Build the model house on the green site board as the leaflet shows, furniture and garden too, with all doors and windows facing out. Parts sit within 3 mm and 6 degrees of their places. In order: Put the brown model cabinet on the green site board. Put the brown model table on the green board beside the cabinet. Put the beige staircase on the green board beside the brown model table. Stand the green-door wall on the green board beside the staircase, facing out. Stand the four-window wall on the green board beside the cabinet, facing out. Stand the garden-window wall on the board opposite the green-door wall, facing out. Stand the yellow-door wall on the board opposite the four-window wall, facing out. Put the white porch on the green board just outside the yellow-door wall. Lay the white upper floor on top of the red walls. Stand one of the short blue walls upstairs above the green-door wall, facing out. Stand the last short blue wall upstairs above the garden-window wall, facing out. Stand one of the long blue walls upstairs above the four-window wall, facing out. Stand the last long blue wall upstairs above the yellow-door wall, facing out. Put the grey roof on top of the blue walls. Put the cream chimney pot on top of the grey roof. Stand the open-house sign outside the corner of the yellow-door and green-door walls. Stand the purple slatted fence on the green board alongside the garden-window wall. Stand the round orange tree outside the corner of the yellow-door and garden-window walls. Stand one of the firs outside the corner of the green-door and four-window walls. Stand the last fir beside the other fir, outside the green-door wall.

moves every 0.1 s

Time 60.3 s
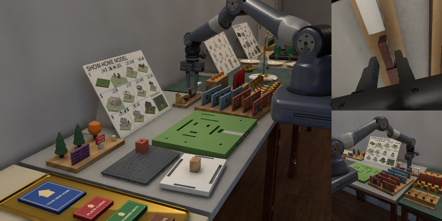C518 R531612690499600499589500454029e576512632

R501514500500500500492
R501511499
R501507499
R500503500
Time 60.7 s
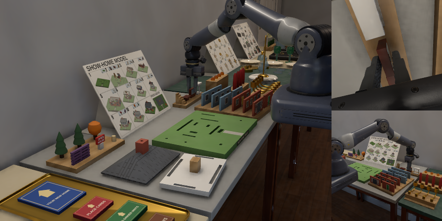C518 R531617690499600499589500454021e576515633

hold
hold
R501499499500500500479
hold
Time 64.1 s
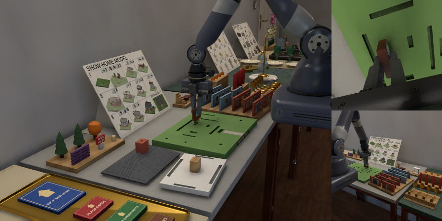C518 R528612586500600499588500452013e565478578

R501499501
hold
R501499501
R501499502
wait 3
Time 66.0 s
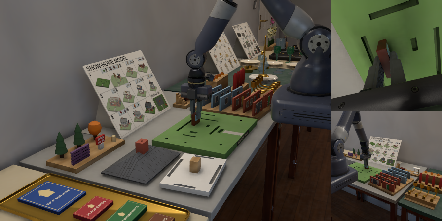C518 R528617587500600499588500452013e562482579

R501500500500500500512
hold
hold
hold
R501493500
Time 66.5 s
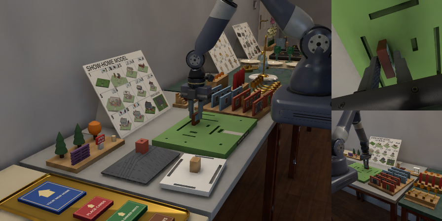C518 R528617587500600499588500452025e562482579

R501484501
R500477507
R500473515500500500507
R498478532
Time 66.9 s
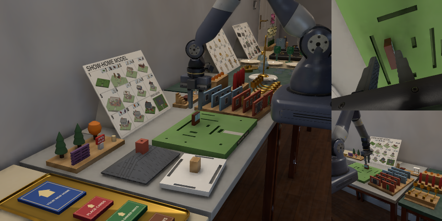C518 R527608590500600499588500452029e568476580

R497486551500500500511
R497494562
R497499565500500500503
R497501565
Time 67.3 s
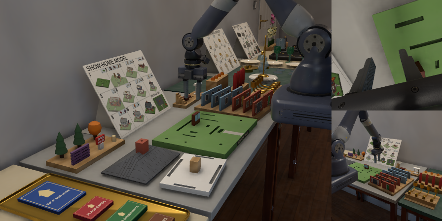C518 R526604614500600499588500453043e571478593

R497502566501499500500
R497502564
R496502566
R496503565
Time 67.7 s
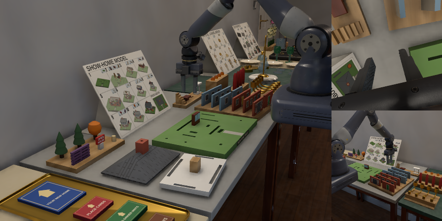C518 R525605647500600499589500453043e571486608

R497505564501499500500
R497510561
R497515556
R498519539
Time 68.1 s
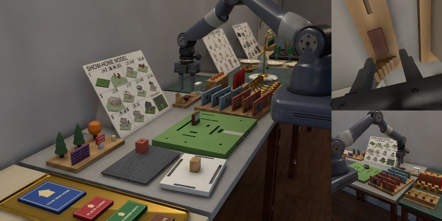C518 R524611672500600499589500454043e571501622

R499519520
R500513505
hold
hold
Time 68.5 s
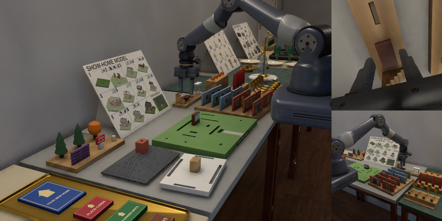C518 R524615675500600500589500454043e571508625

R500499499
hold
R500505499
R500512499500500500492
R500515499
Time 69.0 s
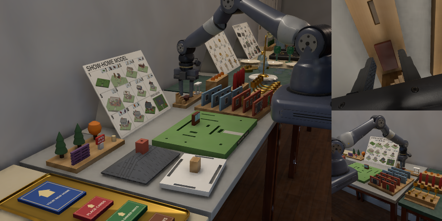C518 R523619675500600499589500454036e570509626

R501513500
R501507500
hold
hold
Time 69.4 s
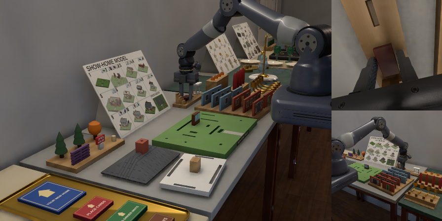C518 R523622675500600500589500454035e569512627

R501499499500500500465
hold
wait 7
R500500499
hold
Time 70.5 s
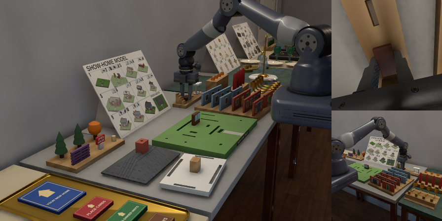C518 R523622675500600500589500454027e569512627

hold
R501495499
R501489498
R501479496
R502473491
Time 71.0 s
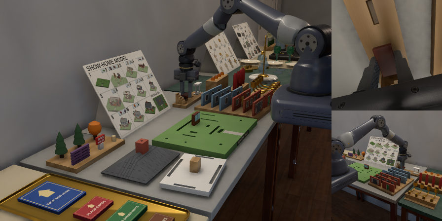C518 R523619675500600500589500454027e570508625

R505470476
R508473460
R510480449500501500500
R512487444
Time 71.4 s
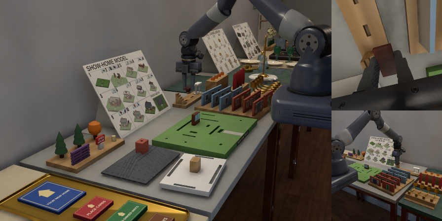C518 R526607659500600500589500454027e572492616

R512492442
R511495441
R512496440
R512496441
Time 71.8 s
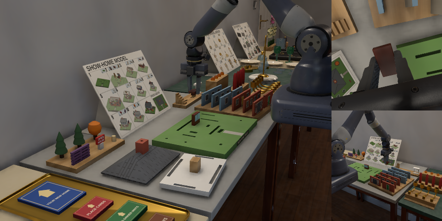C518 R530604633500600500588500453027e574480602

R512495441499501500500
R511495442
R511496442
R511498441
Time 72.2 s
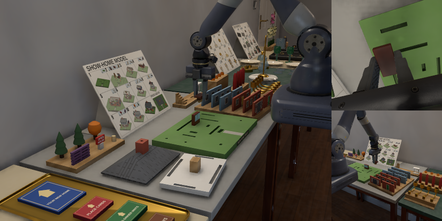C518 R534603611500600500588500453027e575473589

R512502441
R511509445
R509519457
R506527470
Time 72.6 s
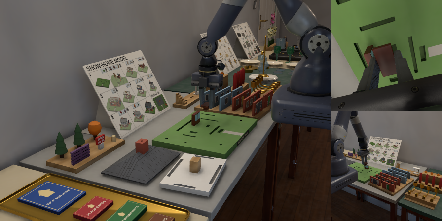C518 R539607584500600500588500453027e572472577

R503526485
R501520495500501500500
R501510500
hold
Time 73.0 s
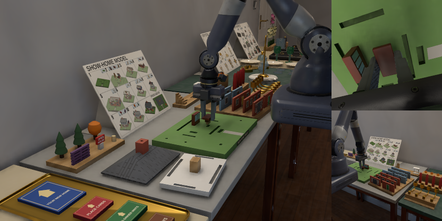C518 R539616580500600500588500452027e565477575

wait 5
R501500501
hold
hold
hold
R501501500
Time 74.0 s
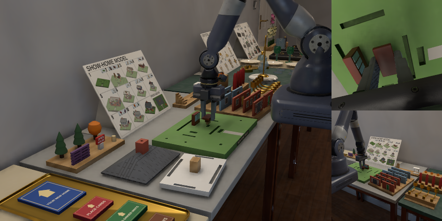C518 R539616580500600500588500452027e565477576

R501503500
R500505501
R500505501499499501500
R501504500
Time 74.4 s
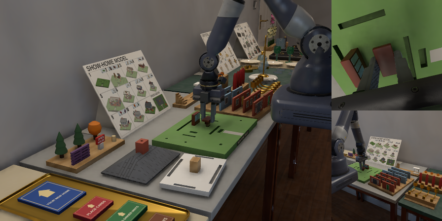C518 R539618580500600499588500452027e564479576

R501505500500500500500
R501505500
R501505500
R501504500
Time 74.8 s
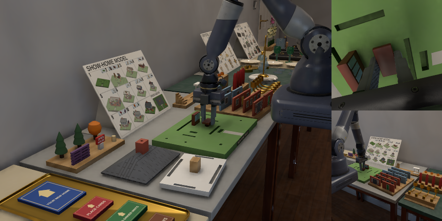C518 R539621580500600499588500452027e562481576

hold
hold
R501500500500500500514
R501500500500500500512
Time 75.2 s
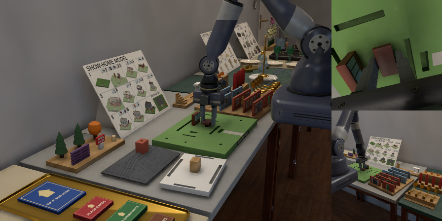C518 R539621580500600500588500452036e562481576

hold
hold
hold
R501493501
R501485501
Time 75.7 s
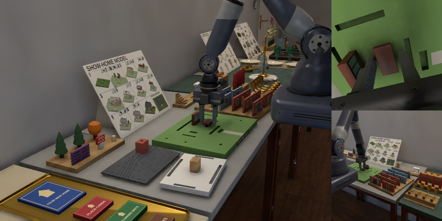C518 R539620580500600500588500452039e562481576

R499473506500503500500
R496463514500506500500
R493465525500512500500
R490474536500519500500
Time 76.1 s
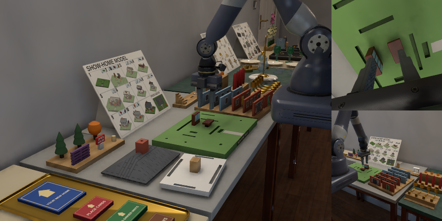C518 R537605588500600499580500441039e572472578

R487484542500524500500
R487490544500526500500
R487495544500526500500
R487498544500526500500
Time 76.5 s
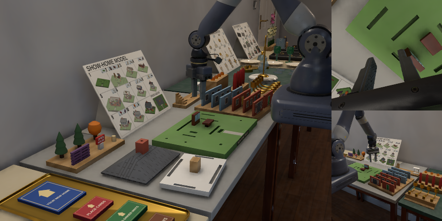C518 R531601608500600499552499415039e574472587

R487499544501526500500
R487499545501527500500
R487498545500527500500
R487499544500526500500
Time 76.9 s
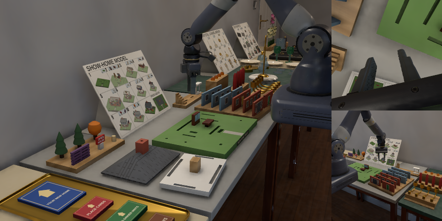C518 R525601627500600499514499401039e573478597

R487499544501526501500
R487499544501527501500
R487499544500526500500
R486501545500525500500
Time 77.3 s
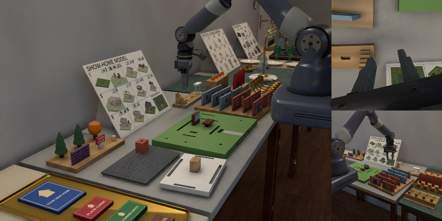C518 R519601647499600499474499403039e571486607

R486506545501521500500
R487512544501516501500
R491516531500510501500
R496516515
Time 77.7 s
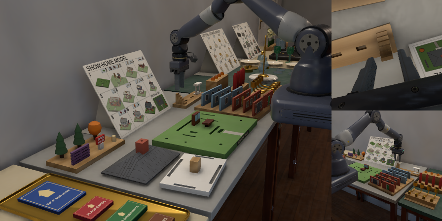C518 R515606663499600499454499411039e568499617

R499511504
R500505501501500500500
hold
hold
hold
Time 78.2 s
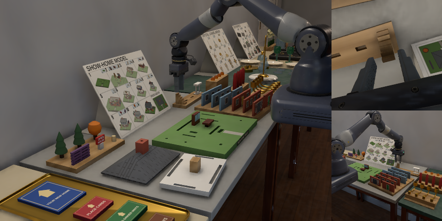C518 R514609663499600500454500411039e567502618

hold
R501499499
R501498498
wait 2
R501500500
hold
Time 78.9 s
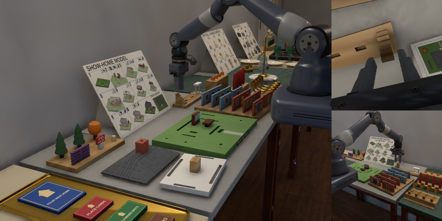C518 R514608663499600500454500411039e567501618

R501501500
R501507499
R501514499
R500518500
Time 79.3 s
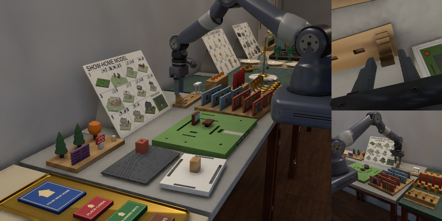C518 R514612663499600500454500411039e566503618

R500518500500500500492
R501514500
R501508499
R501503500
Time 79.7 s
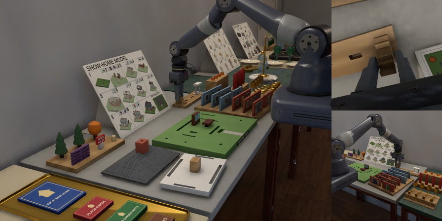C518 R514618663500600500454500411031e565507619

hold
hold
R501499499500500501469
hold
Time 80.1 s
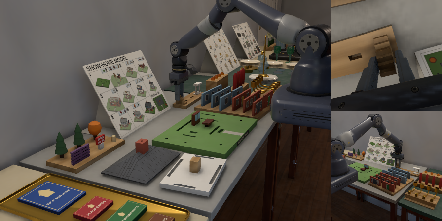C518 R514618663499600500454499411025e565507619

R501499500500500500500
hold
hold
hold
R500494500
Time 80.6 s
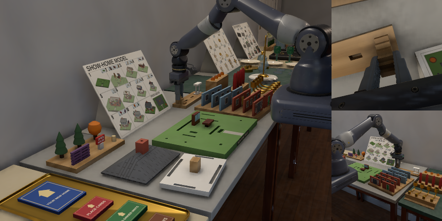C518 R514618663499600500454499411024e565508619

R501488499
R501481494
R502476486
R504475469
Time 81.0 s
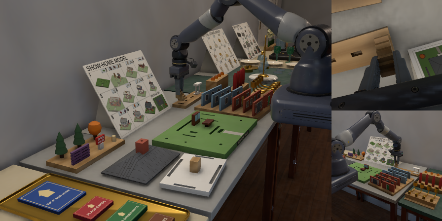C518 R515610659499600500454499411024e566501617

R505477452
R506483443
R506487440
R507490440499501500500
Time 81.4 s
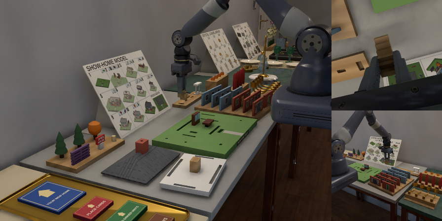C518 R516603634499600500454500411024e568487603

R507490440
R506490439
R506491439
R507491440500501500500
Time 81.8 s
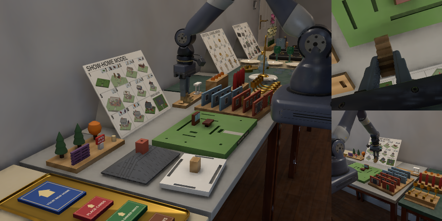C518 R519599607499600500453500412024e569477589

R507491441
R506492439
R506494440
R506501442
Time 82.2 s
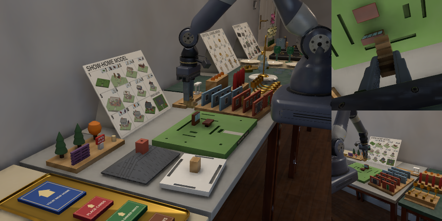C518 R521597580499600501453500412024e572471574

R506511445
R504525459499501500500
R503534476
R501531490499500500500
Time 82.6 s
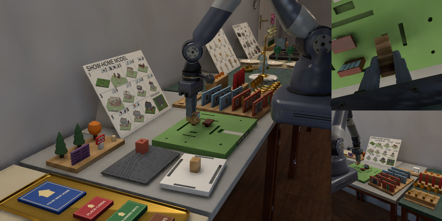C518 R522608565500600500452500412024e566476565

R500521497
R501511500
hold
hold
hold
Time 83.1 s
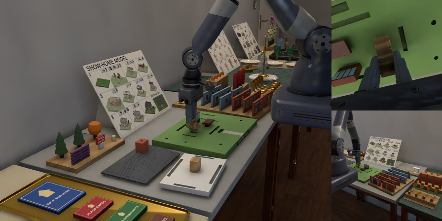C518 R522612565499600500452500412024e562480564

hold
hold
R501499501
hold
hold
R501500501
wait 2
R501501500
R501504500
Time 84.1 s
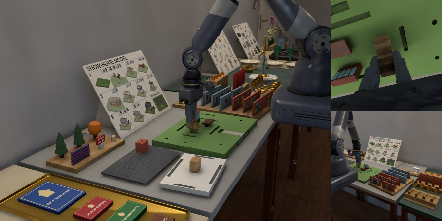C518 R522613565499600500452500412024e562480565

R501505500
R501505500
R501504501
R501504501
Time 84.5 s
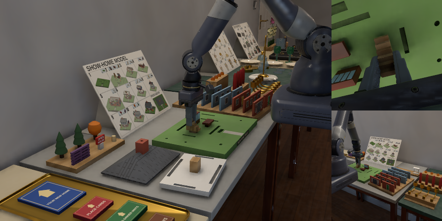C518 R522615565499600500452500412024e560481564

R501505500
R501505500
R501504500
hold
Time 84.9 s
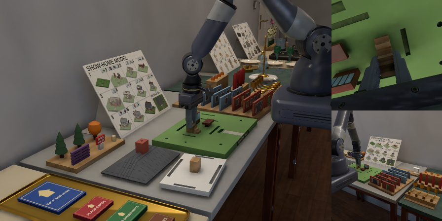C518 R522617565499600500452500412024e559483564

hold
R501499500
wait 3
R501499500500500500515
R501499500500500500511
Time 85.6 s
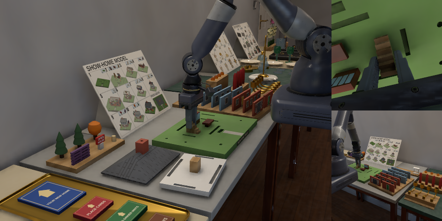C518 R522617565499600500452500412032e559483564

hold
R501500501
R501497501
R501490501
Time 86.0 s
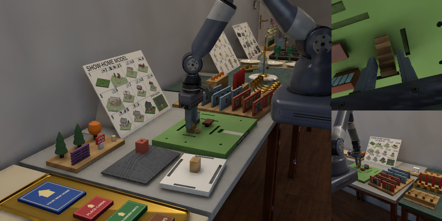C518 R522616565499600500452500412035e559483564

R501482501499500500500
R504475503
R510471509500499500500
R522474521500496500500
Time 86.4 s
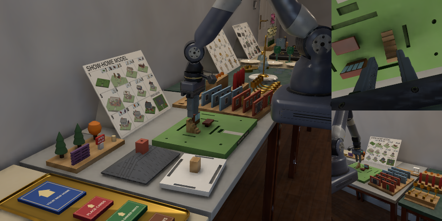C518 R525606567499600500453499411035e566475566

R533481531500492500496
R539488536500487500500
R540493536500483500497
R539496536500480500500
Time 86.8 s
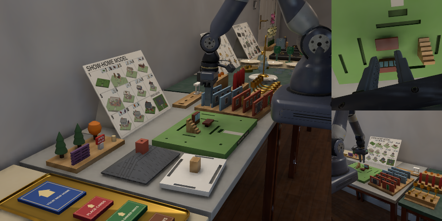C518 R541601583499600499473499404028e577467574

R537498535501480500497
R538498536501479500500
R539497536501479500500
R538497535501479499500
